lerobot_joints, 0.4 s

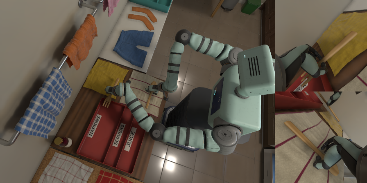R joints 103 30 -110 113 -161 83 -81, 457 -13 1, 0 0 -100, 100 0 0, 15, tips 14 20 90, 14 59 92, 5 36 62. L joints 76 27 -47 57 60 -79 64, 708 110 60, 0 1 -100, -100 1 0, 4, tips 15 -26 91, 15 -49 91, 5 -37 54. Torso joints 202. Base. Camera 501 429 1024, 4 -38 -92, -95 -31 8
{"right_j1.pos": 103.0, "right_j2.pos": 30.4, "right_j3.pos": -109.8, "right_j4.pos": 112.7, "right_j5.pos": -161.3, "right_j6.pos": 83.4, "right_j7.pos": -80.9, "right_grip.pos": 19, "right_thumb_x.pos": 14.4, "right_thumb_y.pos": 20.1, "right_thumb_z.pos": 90.4, "right_index_x.pos": 14.3, "right_index_y.pos": 58.9, "right_index_z.pos": 91.7, "right_middle_x.pos": 5.0, "right_middle_y.pos": 36.4, "right_middle_z.pos": 62.2, "left_j1.pos": 75.7, "left_j2.pos": 26.7, "left_j3.pos": -47.5, "left_j4.pos": 57.4, "left_j5.pos": 60.1, "left_j6.pos": -78.5, "left_j7.pos": 64.1, "left_grip.pos": 5, "left_thumb_x.pos": 14.6, "left_thumb_y.pos": -26.1, "left_thumb_z.pos": 90.7, "left_index_x.pos": 15.3, "left_index_y.pos": -48.7, "left_index_z.pos": 91.3, "left_middle_x.pos": 5.5, "left_middle_y.pos": -37.1, "left_middle_z.pos": 54.3, "t1.pos": 202.2, "forward.pos": 0.0, "left.pos": 0.0, "turn_left.pos": 0.0}

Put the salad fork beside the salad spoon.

{"right_j1.pos": 104.3, "right_j2.pos": 31.1, "right_j3.pos": -109.2, "right_j4.pos": 113.8, "right_j5.pos": -160.2, "right_j6.pos": 83.8, "right_j7.pos": -81.3, "right_grip.pos": 19, "right_thumb_x.pos": 14.3, "right_thumb_y.pos": 20.1, "right_thumb_z.pos": 90.3, "right_index_x.pos": 14.3, "right_index_y.pos": 59.0, "right_index_z.pos": 91.6, "right_middle_x.pos": 5.0, "right_middle_y.pos": 36.4, "right_middle_z.pos": 62.5, "left_j1.pos": 75.7, "left_j2.pos": 26.7, "left_j3.pos": -47.5, "left_j4.pos": 57.4, "left_j5.pos": 60.1, "left_j6.pos": -78.5, "left_j7.pos": 64.1, "left_grip.pos": 0, "left_thumb_x.pos": 14.5, "left_thumb_y.pos": -29.4, "left_thumb_z.pos": 89.2, "left_index_x.pos": 16.2, "left_index_y.pos": -45.1, "left_index_z.pos": 90.2, "left_middle_x.pos": 5.4, "left_middle_y.pos": -37.1, "left_middle_z.pos": 54.2, "t1.pos": 202.3, "forward.pos": 0.1, "left.pos": 0.1, "turn_left.pos": 0.0}
